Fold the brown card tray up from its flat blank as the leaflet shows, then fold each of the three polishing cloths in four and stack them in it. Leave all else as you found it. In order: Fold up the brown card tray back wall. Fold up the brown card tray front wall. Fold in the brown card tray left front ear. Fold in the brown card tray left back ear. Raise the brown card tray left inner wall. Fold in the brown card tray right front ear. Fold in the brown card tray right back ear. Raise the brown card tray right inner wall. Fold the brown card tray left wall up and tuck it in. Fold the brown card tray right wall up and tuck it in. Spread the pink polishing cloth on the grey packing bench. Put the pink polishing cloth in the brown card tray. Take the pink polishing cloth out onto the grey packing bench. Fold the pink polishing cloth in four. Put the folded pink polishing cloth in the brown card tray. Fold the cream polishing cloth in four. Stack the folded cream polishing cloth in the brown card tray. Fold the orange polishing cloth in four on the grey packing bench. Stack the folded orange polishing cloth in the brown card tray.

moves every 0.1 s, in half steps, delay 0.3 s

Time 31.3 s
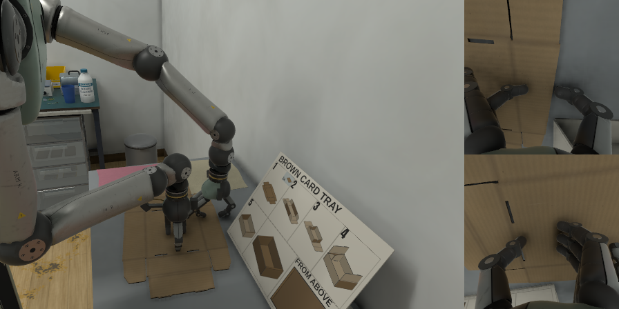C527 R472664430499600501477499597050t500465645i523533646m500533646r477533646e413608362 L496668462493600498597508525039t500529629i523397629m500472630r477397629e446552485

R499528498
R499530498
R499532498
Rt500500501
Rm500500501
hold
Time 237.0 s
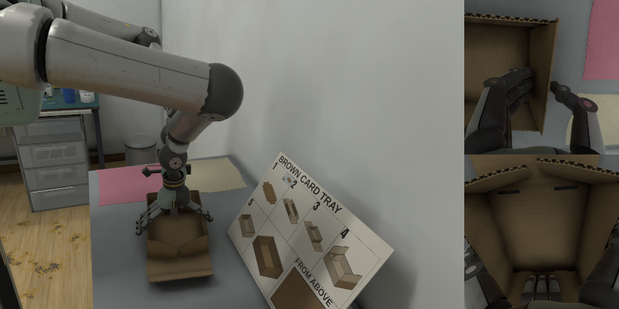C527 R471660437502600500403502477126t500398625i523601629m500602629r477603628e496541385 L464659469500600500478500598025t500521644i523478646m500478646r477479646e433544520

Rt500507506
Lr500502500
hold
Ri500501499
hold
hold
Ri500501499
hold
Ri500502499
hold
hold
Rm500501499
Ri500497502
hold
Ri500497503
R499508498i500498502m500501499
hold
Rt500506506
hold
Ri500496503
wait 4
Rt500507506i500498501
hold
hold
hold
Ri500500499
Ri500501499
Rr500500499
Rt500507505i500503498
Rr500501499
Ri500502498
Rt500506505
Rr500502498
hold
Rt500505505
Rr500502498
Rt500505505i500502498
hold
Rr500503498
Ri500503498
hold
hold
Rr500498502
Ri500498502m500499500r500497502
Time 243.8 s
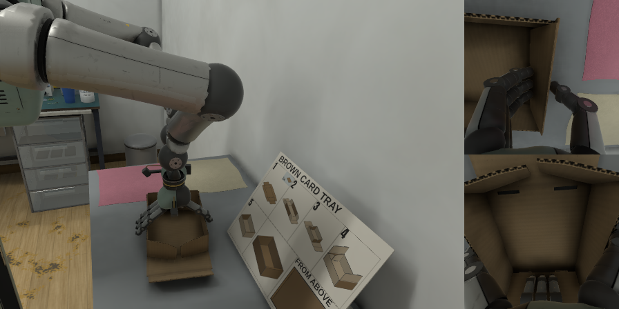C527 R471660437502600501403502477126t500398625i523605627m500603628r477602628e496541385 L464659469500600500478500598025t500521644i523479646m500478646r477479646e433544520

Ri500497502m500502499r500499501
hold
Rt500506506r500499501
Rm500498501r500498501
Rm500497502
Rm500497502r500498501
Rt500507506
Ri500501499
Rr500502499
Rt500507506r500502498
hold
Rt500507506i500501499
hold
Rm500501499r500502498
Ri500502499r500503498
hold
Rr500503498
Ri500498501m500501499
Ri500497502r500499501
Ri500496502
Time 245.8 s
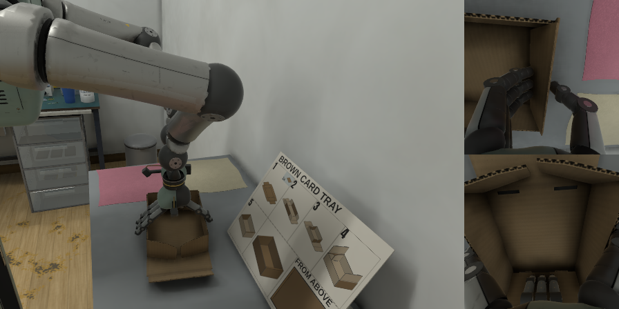C527 R471660437502600500403502477126t500398625i523604627m500602629r477605626e496541385 L464659469500600500478500598025t500521644i523479646m500479646r477479646e433544520

Ri500498501r500497502
hold
Ri500501499r500497502
Ri500502499m500501499
hold
Ri500501499
Rr500501499
hold
hold
hold
hold
Rr500502499
Rr500502498
hold
Rm500501499
Rr500501499
Rt500506506
Ri500501499
hold
Rt500507506
hold
hold
Rt500507506
hold
hold
hold
hold
hold
hold
hold
hold
hold
Ri500501499
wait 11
Rt500506505
hold
hold
hold
hold
hold
hold
hold
Rt500506506
hold
hold
hold
hold
hold
hold
hold
hold
Rt500507506
Ri500501500
Ri500501500 L498500499500500500500
Rt500507506i500499501
Ri500496503 L499500502t500498500i500503500m500503500r500503500
Ri500496503
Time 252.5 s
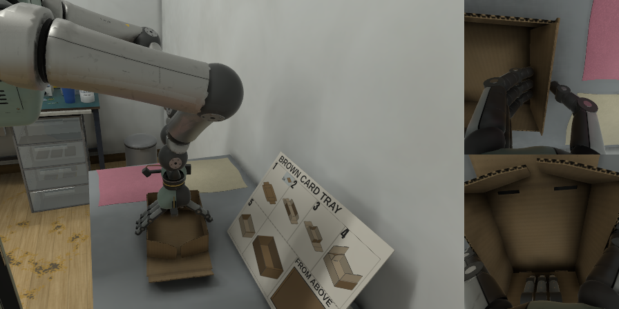C527 R471660437502600500403502477126t500397625i523606626m500603628r477602628e496541385 L464659469500600499478500598025t500521644i523479646m500479646r477479646e433544520

Ri500496503 Lt500499500
Ri500497502m500501500 Lt500502501i500500499m500500499r500500499
Rm500501500 Lt500505501i500497500m500497500r500497500
Ri500498501m500499501 Lt500507501i500495500m500495500r500495500
Lr500495501
Li500496500m500496500r500496500
Rm500496502 Lt500498500i500499500m500499500r500499500
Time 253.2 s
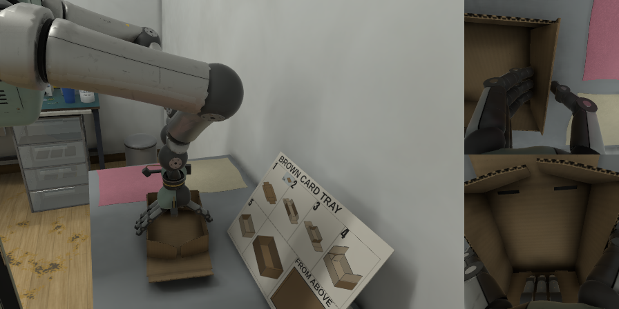C527 R471660437502600500403502477126t500398625i523601629m500606626r477602628e496541385 L464659469500600499478501598028t500523644i523477646m500477646r477477646e433544520

Ri500501499 Lt500496500
Rm500497502 Li500500501m500500501
Ri500502499 Lt500496500i500500501m500500501
Rm500501499 Lt500496500i500499500m500501500
Ri500501499m500501499 Lt500496500i500500499m500500499
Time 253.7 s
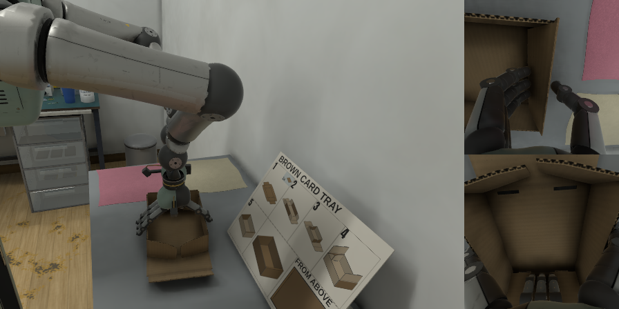C527 R470660437502600500403502477126t500397625i523600630m500600630r477602628e496541385 L464659469500600500478500598032t500523645i523474647m500474647r477474647e433544520

Rm500501499 Lt500496500
Rm500502498 Lt500496501
Lt500496500
Rm500502498 Lt500499500
Rm500503498 Lt500491496i500505499m500506499r500506499
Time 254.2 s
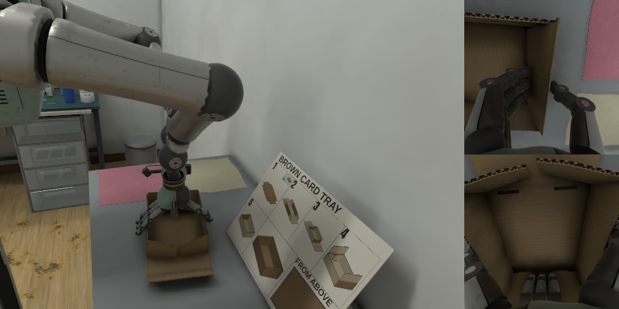C527 R470660437502600500403502477126t500397625i523602629m500601630r477602628e496541385 L464659469500600500478500598027t500518645i523473646m500473646r477474647e433544520

Lt500482491i500511498m500511498r500512497
Rm500502498 Lt500476488i500514497m500514497r500515496
Ri500501499 Li500511497m500511497
Lt500478489i500511497m500511497r500513496
Rm500501499 Lt500478489i500511497m500511497r500513496
hold
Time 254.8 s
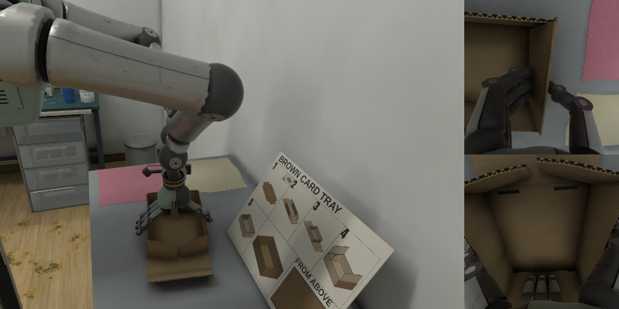C527 R471660437502600500403502477126t500397625i523602629m500602628r477602628e496541385 L464660470500600500478500598018t500514643i523478646m500478646r477478646e433544520

hold
Lt500480490i500510497r500512496
Ri500501499 Lt500490496i500505499m500505499r500506499
Lt500501500i500499500m500499500r500499500
hold
Li500499500m500499500
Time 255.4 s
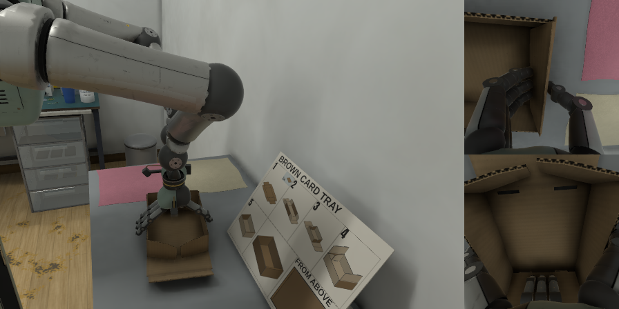C527 R471660437502600500403502477126t500397625i523602629m500603628r477602628e496541385 L464660470500600500478500598017t500514643i523478646m500478646r477479646e433544520

Lt500499499i500499500m500499500r500499500
Lt500500499i500499500m500499500r500499500
Lt500501499i500496500m500496500r500496500
Lt500501499
Lr500497500
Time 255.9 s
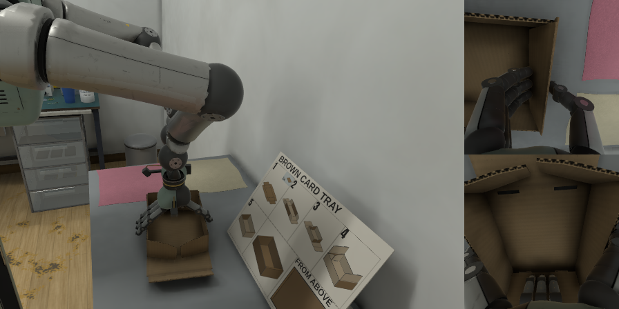C527 R471660437502600500403502477126t500397625i523602628m500603628r477602628e496541385 L464659469500600499478500598023t500517644i523476646m500476646r477476646e433544520

Lm500498499
R499506498
R499504498
R499500498 Lm500501500
R499498498 Li500500499m500502500
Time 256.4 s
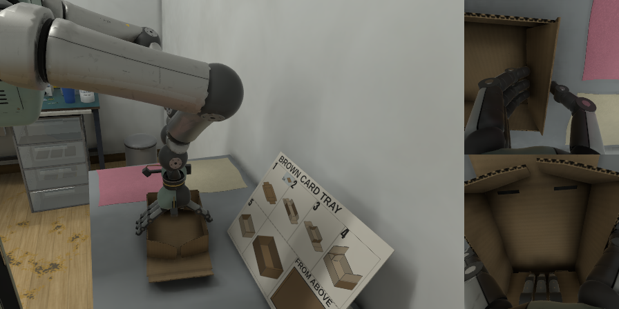C527 R471660437502600500403502477126t500398625i523602628m500603628r477602628e496541385 L464659469500600499478500598029t500519643i523472646m500472645r477473646e433544520

R499496498t500506506 Lm500503500r500501499
R497494497 Lt500499499i500501499
Rt500504504 Li500501500
Lm500503501r500501500
Rt500502502r500501500 Lt500498500i500502501r500502500
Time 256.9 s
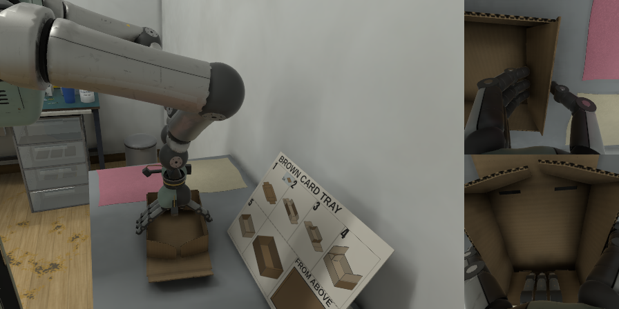C527 R471659437501600500403501477126t500400627i523602629m500602628r477602629e496540385 L464659469500600499478500598028t500519643i523472645m500473645r477473646e433544520

Rt500502501r500501500 Lt500504502i500501501m500498501r500498501
Rt500501500r500499500 Li500498501m500499500r500498501
Rr500498501 Lt500500501i500499501m500501500r500500501
Rt500500499m500501500 Lt500505501i500503501m500503500r500503501
Rt500499499m500501500 Lm500504500r500504500
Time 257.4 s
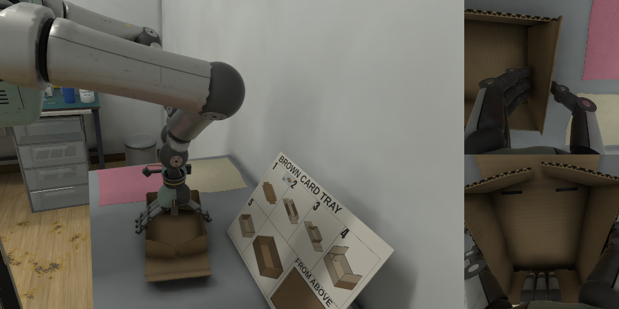C527 R470658437501600500403501477126t500400628i523602629m500602628r477603628e496540385 L465659469500600499478500598031t500521644i523473646m500473646r477472646e433544520

Rm500499501 Lm500504500
Rt500498499i500502499 Lt500503500i500503499r500503499
Rm500498501 Lm500503500
Rt500498499i500500499 Lr500501500
Rt500499499i500498501m500499500
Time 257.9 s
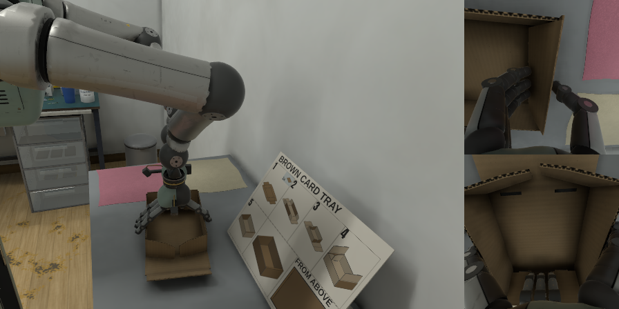C527 R470658437501600500403501477126t500399626i523603628m500603628r477602629e496540385 L465659469500600499478500598032t500525645i523475647m500475647r477475647e433544520

Ri500498501
hold
Ri500501499
Rm500503498 Lm500501500
R500498500i500502499
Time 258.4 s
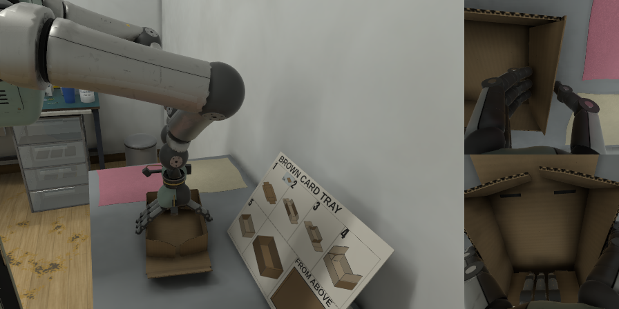C527 R470658437501600500403501477126t500397625i523601629m500600630r477602629e496540385 L465659469500600500478500598032t500526645i523476646m500476647r477475647e433544520

R500496500m500503498 Lm500500499
Ri500501499 Lt500497500i500499500m500501500r500503500
Rm500499500 L498502501t500495500r500505500
R498498499i500499501m500499501 L498504501502500499500m500499500
Lt500495500r500499500
Lt500498499i500501500m500502499r500502499
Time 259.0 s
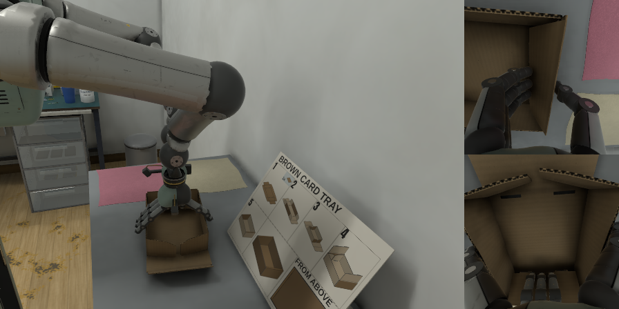C527 R471658437501600500403501477126t500397625i523603628m500603628r477602629e496540385 L464659469500600499478500598030t500524645i523476646m500477647r477477647e433544520

Lt500491497i500505499m500506499r500506498
Lt500485494i500509498m500510498r500511497
Lt500483493i500509498m500510498r500511497
Ri500499500 Lt500483493i500508498m500510497r500510497
L498500499i500508498r500510497
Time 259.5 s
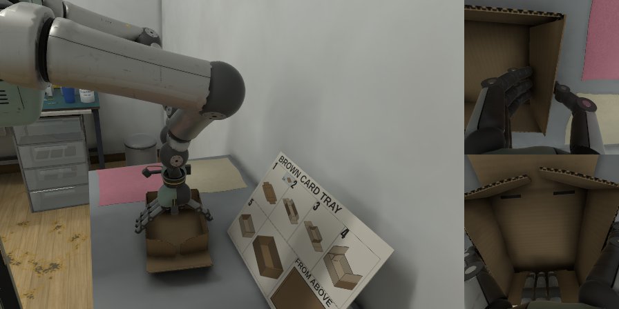C527 R471658437501600500403501477126t500397625i523603628m500603628r477602629e496540385 L464660470500600501478500598025t500521644i523477646m500478646r477479646e433544520

Rt500501500i500499500
L498502501
Lt500486495m500509498
Ri500502498
Rt500499500i500503498 L498502499
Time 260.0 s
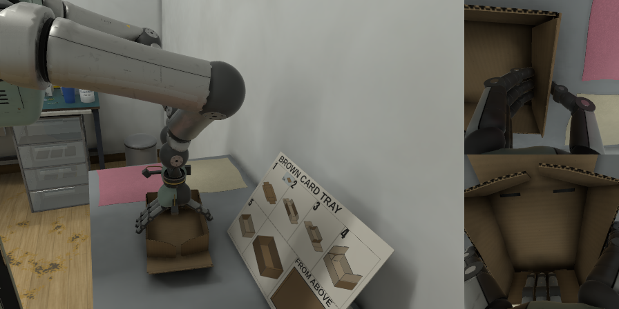C527 R471658437501600500403501477126t500398625i523601630m500603628r477602629e496540385 L464660470500600500478500598018t500517643i523480646m500481646r477481646e433544520

L498504499
Ri500503498
Ri500499500
hold
Ri500499501
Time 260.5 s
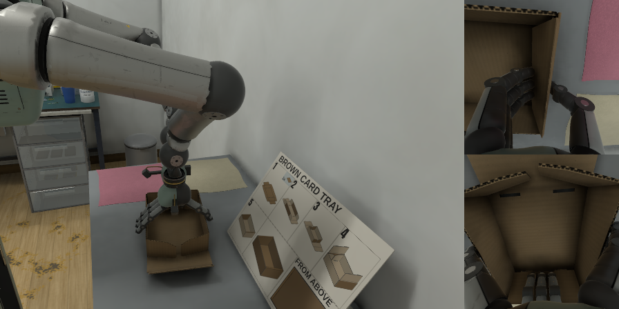C527 R471658437501600500403501477126t500397624i523601630m500603628r477602629e496540385 L464660470500600500478500598018t500516643i523480646m500481646r477481646e433544520

hold
Ri500502498
hold
Rt500501501 Lt500487495i500508497m500510496r500510497
Ri500501499
hold
Ri500503498
hold
Rt500501501
Ri500499500 L498506499t500480491i500512496m500513495r500513495
L498510499t500477489i500514496m500515495r500515495
L498512499t500476488i500514495m500516494r500516494
Rt500501500 L499512498t500478489i500514495
Ri500503498 L499512496t500479491r500515495
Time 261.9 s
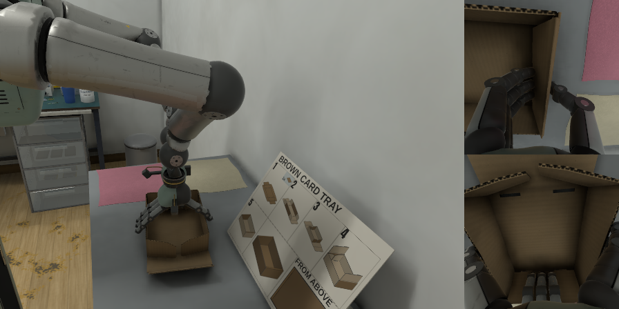C527 R470658437501600500403501477126t500397625i523600630m500603628r477602629e496540385 L464661470500600501478499598014t500514642i523482645m500483645r477483645e433545520

Rt500501500i500504497 L500512494t500481492
Ri500504497 L500512494
Ri500501499 L500512494
L500514494
hold
